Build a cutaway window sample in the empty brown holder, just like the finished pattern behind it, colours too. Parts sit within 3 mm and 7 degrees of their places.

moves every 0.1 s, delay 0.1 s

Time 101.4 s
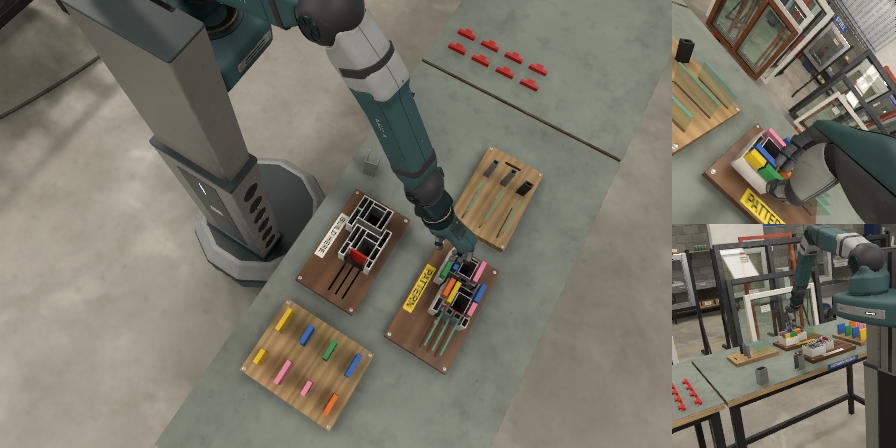C571 R574744324495599491585500447021t515529625i521565625m504565626e505625378

B562500499
B557500499
B552500500
B546500500
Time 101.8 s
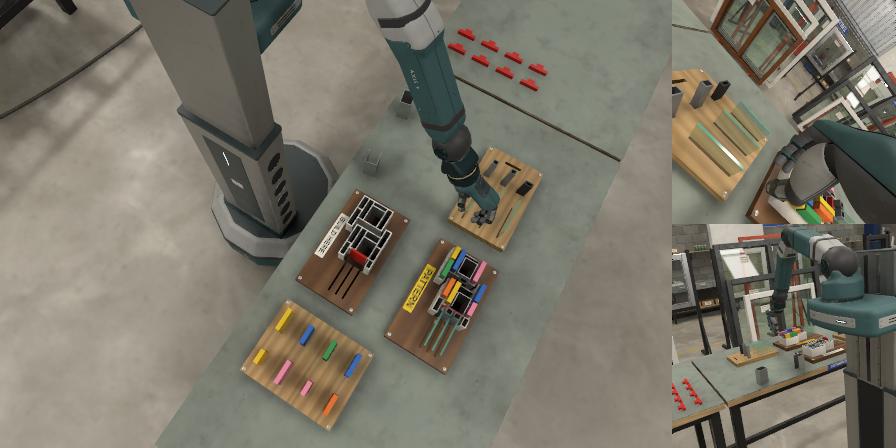C571 R588744347494599491585500447021t515529625i521565625m504565626e520625401

B538500500
B530500499
B523500499
B515500500
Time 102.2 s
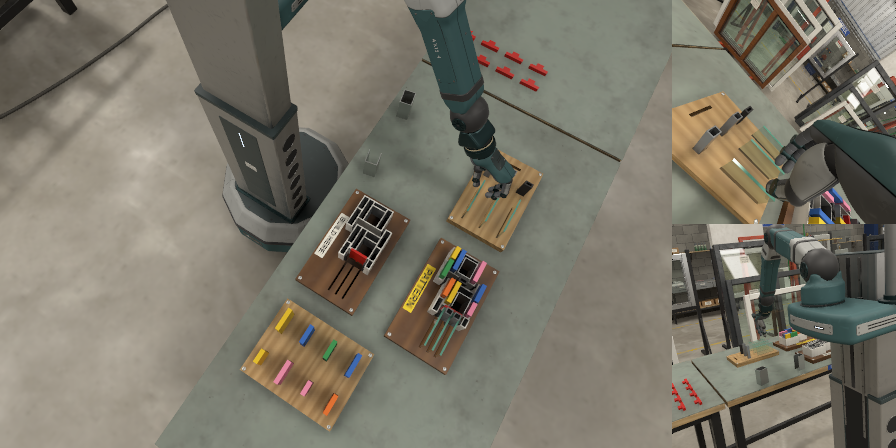C571 R598744362494599491585500447021t515529625i521565625m504565626e530625417

B506500500
hold
hold
hold
